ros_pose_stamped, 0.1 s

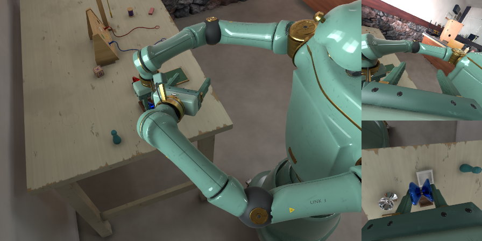R 596 -264 104, 4 4 -100, 95 31 5, 43. L 476 -124 344, -54 -81 -21, -84 53 12, 80. Camera 575 435 926, -6 -59 -80, -98 18 -6
right_pose: {position: {x: 0.5956, y: -0.2636, z: 0.1042}, orientation: {x: 0.588, y: 0.809, z: 0.027, w: 0.006}}
right_gripper: {position: 0.0435}
left_pose: {position: {x: 0.4762, y: -0.1238, z: 0.3442}, orientation: {x: 0.409, y: -0.660, z: 0.262, w: 0.573}}
left_gripper: {position: 0.0802}

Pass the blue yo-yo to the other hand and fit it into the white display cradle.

right_pose: {position: {x: 0.6075, y: -0.2658, z: 0.0882}, orientation: {x: 0.609, y: 0.793, z: -0.001, w: 0.002}}
right_gripper: {position: 0.0298}
left_pose: {position: {x: 0.4758, y: -0.1238, z: 0.3444}, orientation: {x: 0.408, y: -0.661, z: 0.262, w: 0.573}}
